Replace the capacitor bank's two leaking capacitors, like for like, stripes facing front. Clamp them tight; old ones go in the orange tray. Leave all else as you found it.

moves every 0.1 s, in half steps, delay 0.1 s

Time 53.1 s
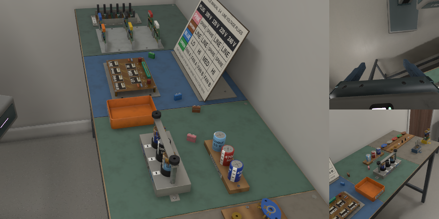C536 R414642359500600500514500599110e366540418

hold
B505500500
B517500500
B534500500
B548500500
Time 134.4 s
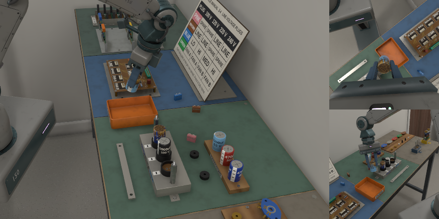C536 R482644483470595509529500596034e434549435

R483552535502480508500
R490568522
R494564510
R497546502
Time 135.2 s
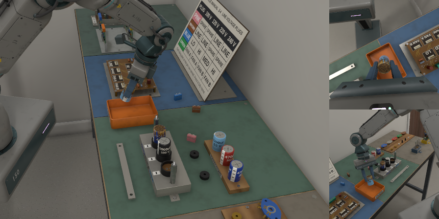C536 R478660491464593505515500599034e446557438

hold
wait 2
R482510497
R468526493
R471546494
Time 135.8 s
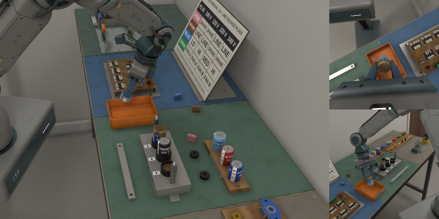C536 R478660491464593505515500599034e445557438

R485560497
R496558500
R498544501
R499528498
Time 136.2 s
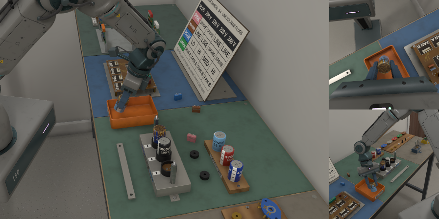C536 R473671490463593505515500599034e449560438

R499520498
R500512500
R500504500
hold
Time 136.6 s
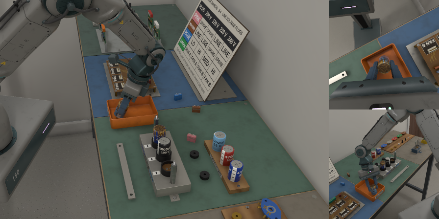C536 R473675490464593505515500599034e451562439

hold
R500500500
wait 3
R500500500500500500512
hold
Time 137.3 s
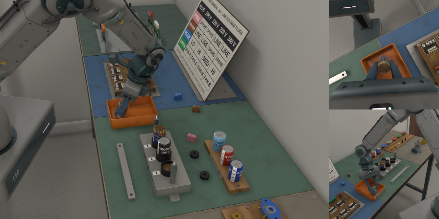C536 R473675490464593505515500599034e451562439

hold
hold
R500492500
R500470500
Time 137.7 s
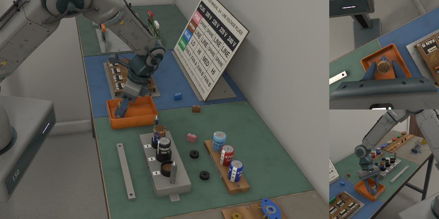C536 R473675490464593505515500599046e451562439

R502440499
R501406497
R509392488500508496500
R525406467500526491500
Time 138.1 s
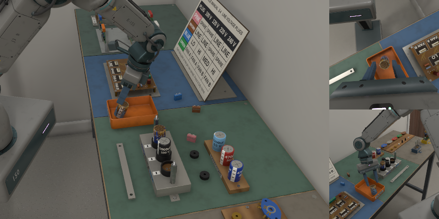C536 R473662490464593505515500599046e445557438

R544438445497548486500
R561472426492566482500
R569494415488576479500
R572502408485580481500e474486487
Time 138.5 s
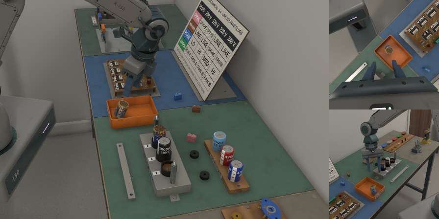C536 R483650478478597512549500587046e432548435

R573504406483580482500e486492492
R571506407479580484500e495498499
R560512415479572487500
R546524432482558489500
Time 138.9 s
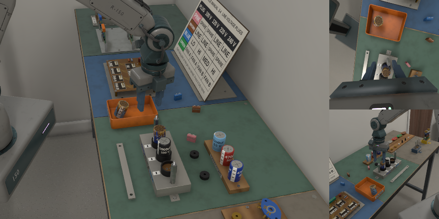C536 R497651459496600507588500548046e428546434

R534540451487542494500
R521558472
R511566487497506499500
R502558496
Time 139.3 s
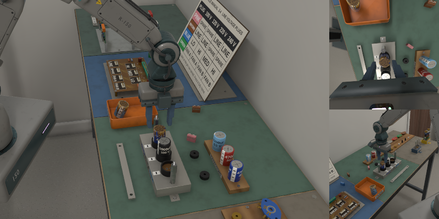C536 R503660450500600501597500525046e433549434

R499538498
R498518501
hold
hold
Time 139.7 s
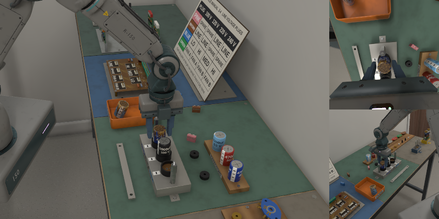C536 R503667450500600500597500525046e438552434

hold
R500500500500500500474
hold
hold
hold
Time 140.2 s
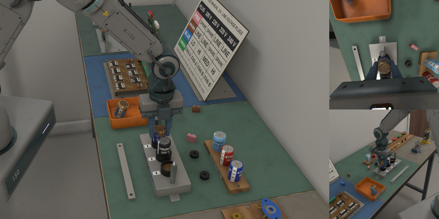C536 R503667450500600500597500525034e438552434

R500496500
R500488500
R500476500
R500462500
R500440500
R498420501
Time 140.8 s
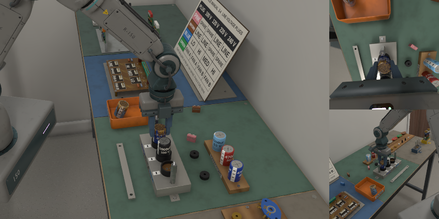C536 R503665450500600500597500525034e436551434

R497414506501496502500
R490422519504488502500
R486446531506478503500
R485470538509470504500
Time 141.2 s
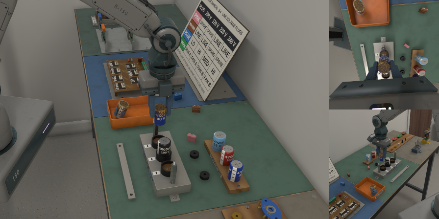C536 R503650451500600501596500526034e428546435

R484486541510464506500
R481494543510462506500e504502491
R480498546510462506500
R478500547511464507500
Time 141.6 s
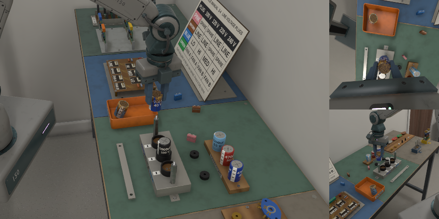C536 R499644460496600507587500550034e427545435

R479500549511464507500
R478500547509462508500
R478498547508462509500
R477498545508462509500
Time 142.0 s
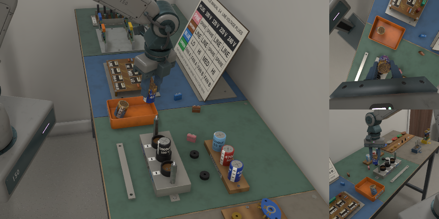C536 R495644470488599512571500570034e429546434

R477500545508464509500
R477500545508464509500
R477498545506462510500
R481500543504462511500
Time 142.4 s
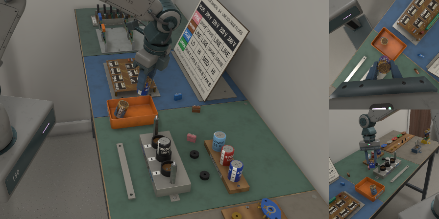C536 R491644478480597513553500585034e433548435

R481504539504462511500
R482510533504464511500
R483520531503468510500
R485542530502476508500e539530508
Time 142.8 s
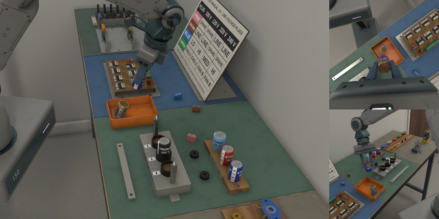C536 R487644486469595509529500596034e439552437

R489558525500486504500e538530506
R494556513
R498538504
R498518501
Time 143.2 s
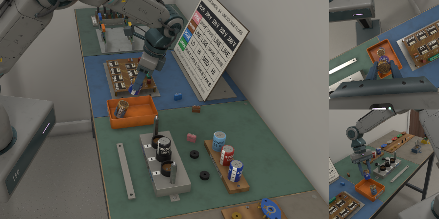C536 R484655492464593505514500599034e447558439

R500506500
hold
hold
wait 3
R517512509
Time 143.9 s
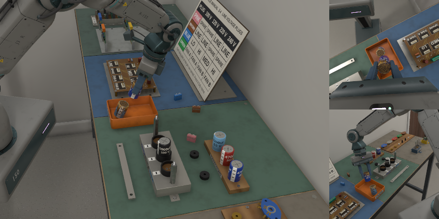C536 R484657492464593505514500599034e448559439

R530530515
R527554515
R513568506
R503566501
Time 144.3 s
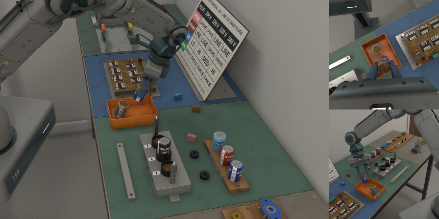C536 R489663494464593505514500599034e453564441

R500556500
R500540500
R500526500
R500512500
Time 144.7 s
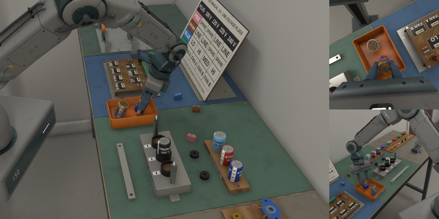C536 R489674494464593505514500599034e458569443

hold
hold
R500500500
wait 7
R500500500500500500512
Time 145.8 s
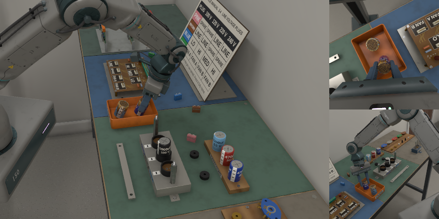C536 R489675494464593505514500599034e458570443

hold
hold
hold
R500494500
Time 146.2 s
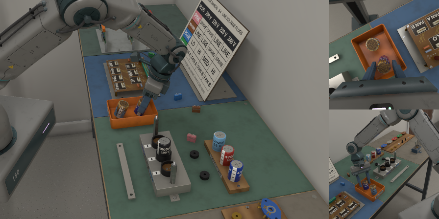C536 R489675494464593505514500599046e458570443

R500478500
R500452500
R502418499
R508396493499504498500
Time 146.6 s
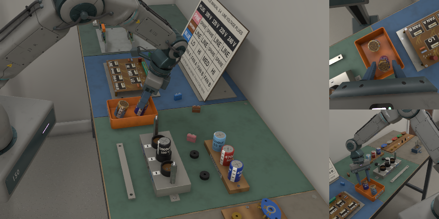C536 R489669494464593505514500599046e456567443

R533402477499520494500
R563424457499536489500
R591462437497552486500
R604490429493560483500e504506475
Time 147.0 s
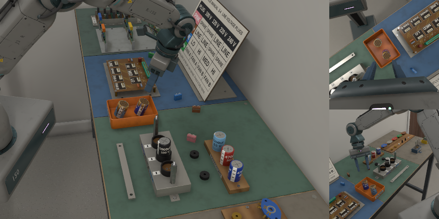C536 R497651489471595510531500595046e448559440

R609506424490564483500
R612508422488564484500
R611508420487564485500
R608508420485562486500
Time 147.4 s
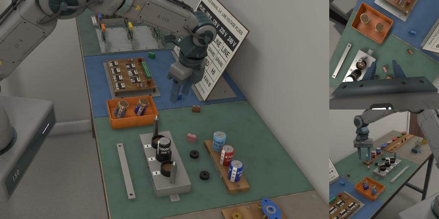C536 R517651475485598513565500576046e450562436

R608506420481562488500
R601510424482560489500
R585524435484552493500
R563538453488538495500
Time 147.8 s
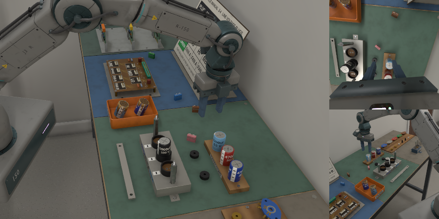C536 R540653457498600504593500537046e458569438

R535542473494520497500
R513536490
R501520497
R500508500499500498500
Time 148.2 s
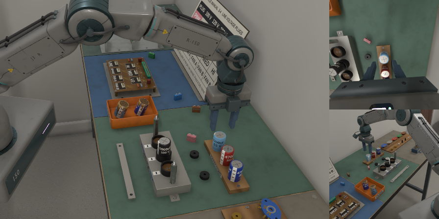C536 R547660452500600501597500525046e463577439

hold
hold
hold
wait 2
R498510501498526501500
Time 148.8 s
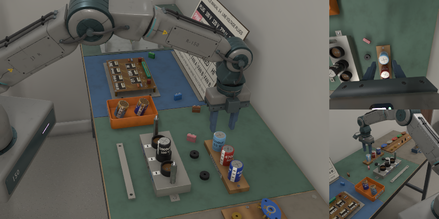C536 R547661452500600500597500525046e463577439

R498524501498550501500e506506506
R498540504500548500500e507510505
R498548501500530500500
R498546501500514500500
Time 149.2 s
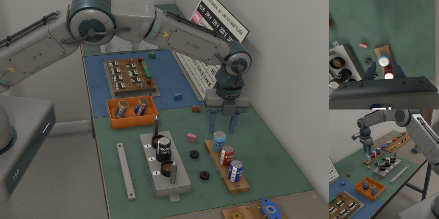C536 R547665452500600500600500500046e464578440

R499536503
R500520500
hold
hold
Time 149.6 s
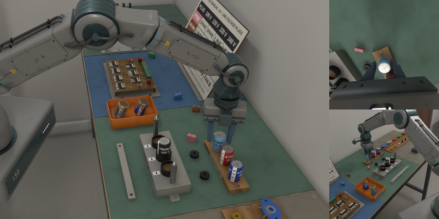C536 R546673452500600500600500494046e466581441

hold
hold
R500500500500500500474
hold
hold
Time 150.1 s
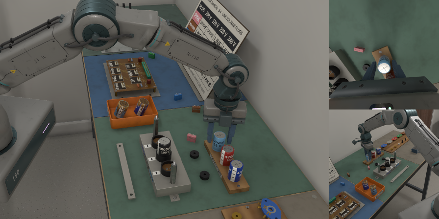C536 R546673452500600500600500494034e466581441

hold
R500498500
R500488500
R500474500
R500456500
R496442498500498500500
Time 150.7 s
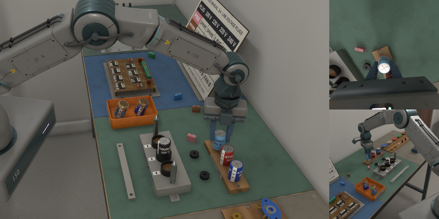C536 R547672452500600500600500494034e465580441

R489426488500492500500
R476424474500482500500
R456448451501466502500
R440482431501452502500
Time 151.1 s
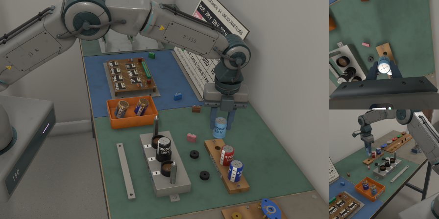C536 R544657450500600500600500500034e461573440

R430502418501446502500
R427504420500446500500
R423508429500450500500e444456447
R419512438500458500500
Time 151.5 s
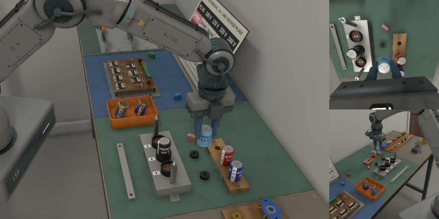C536 R533656437500600500595500530034e451563430

R419518452501476502500
R426518466
R443516482500498500500
R461510488
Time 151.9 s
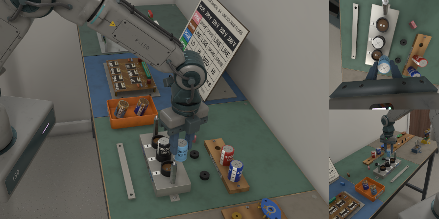C536 R515659425500600500585500552034e440555423

R479506496
hold
hold
hold
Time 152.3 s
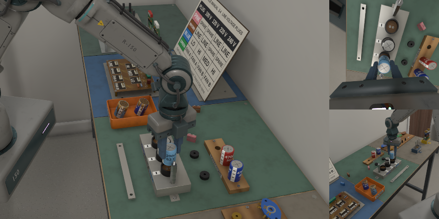C536 R510661424500600500585500553034e437553423

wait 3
R500504500
R502508499
R500514500
R500518500
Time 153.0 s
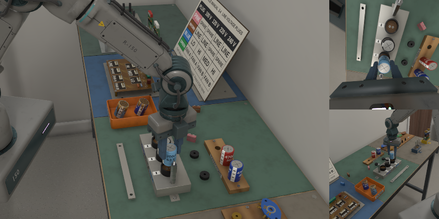C536 R510661424500600500585500553034e437553423

R500518500
R499518498
R499516498
R500516500
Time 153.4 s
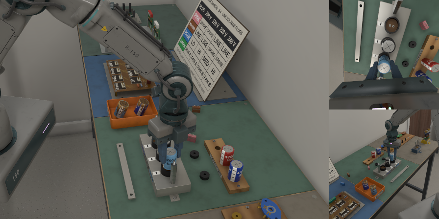C536 R510665424500600500585500553034e439554422

R500516500
R500520500
R500524500
R500528500
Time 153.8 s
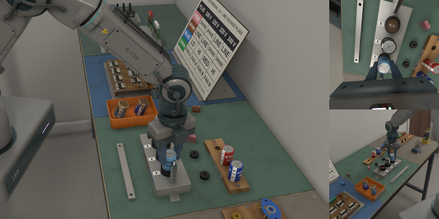C536 R510666424500600500585500553034e440555422

R500532500
R500528500
R499530498
R499528498
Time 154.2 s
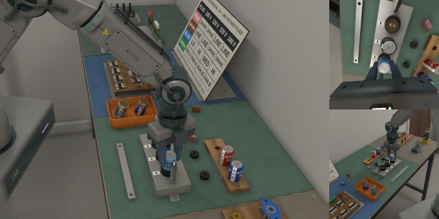C536 R510667424501600500585500553034e441556422

R499520498
R499512498
R500504500
R500498500
R500496500
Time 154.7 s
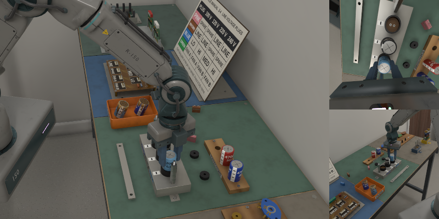C536 R510667424501600500585500553034e440555422

hold
hold
R500500500500500500500
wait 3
R500500500500500500512
hold
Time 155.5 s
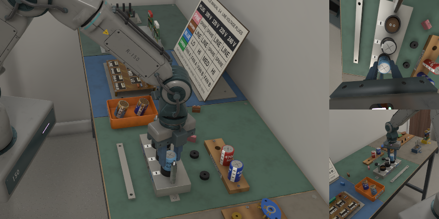C536 R510667424500600500585500553034e440555422

hold
hold
R500492500
R499472498
R506448499501502502500
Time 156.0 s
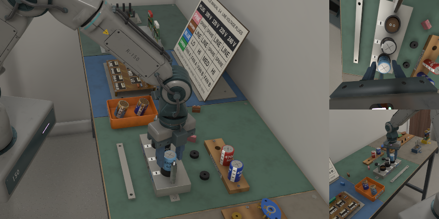C536 R510667424500600500585500553046e440555423

R522430499500504500500
R548434500500508500500
R576460500500514500500
R598488499501520502500
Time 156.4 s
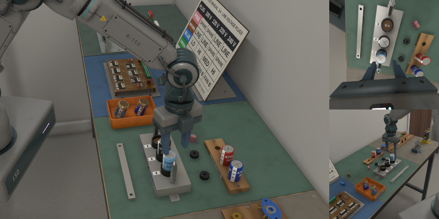C536 R513656424500600500586500551046e438553424

R608502500500522500500
R610502499500522500500
R608502500499522498500
R601510500500522500500
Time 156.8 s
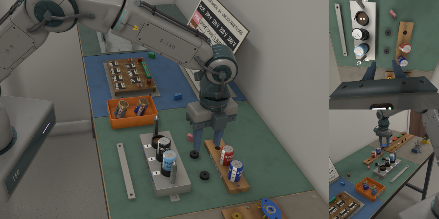C536 R532653423500600500592500539046e452565425

R583524501499518498500
R560536500499512498500
R534538499499506498500
R513530499
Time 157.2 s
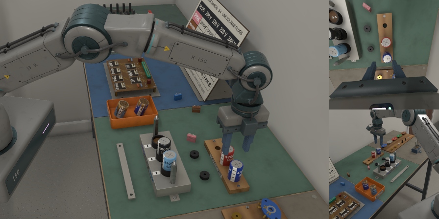C536 R552657423499600500597501525046e466583427

R502516499
hold
hold
hold
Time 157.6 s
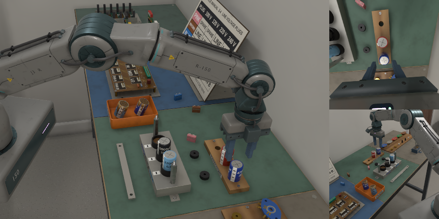C536 R554661423500600500597500524046e468586428

hold
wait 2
R500508500500468500500
R500518500500440500500e502510483
R500536500500436500500
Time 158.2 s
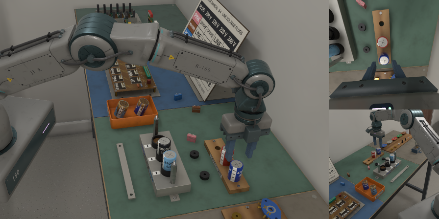C536 R554661423500600500595500531046e468586427

R502546499500450500500
R500548500500470500500
R498540501
R500522500
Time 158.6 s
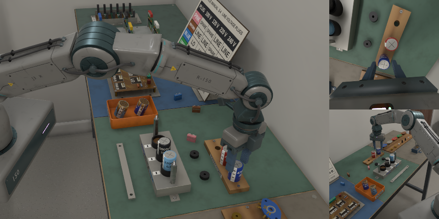C536 R554670423500600500578500563046e469590424

R500508500
hold
hold
hold
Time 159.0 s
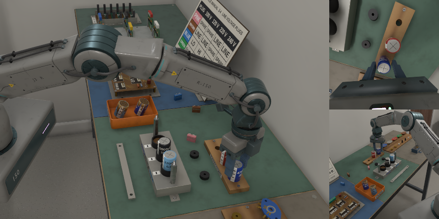C536 R554673423500600500577500563046e469591424

R500500500500500500474
hold
hold
hold
